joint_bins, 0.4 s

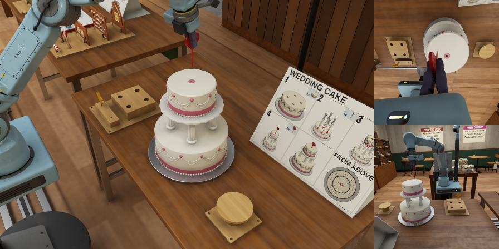R joints 8 39 -42 53 4 104 97, 635 -245 407, 26 5 -96, 18 -98 0, 4. Torso joints 453. Camera 114 -970 854, 43 63 -65, 82 -57 -1

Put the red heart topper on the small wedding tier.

127 128 128 131 130 125 129 2 128
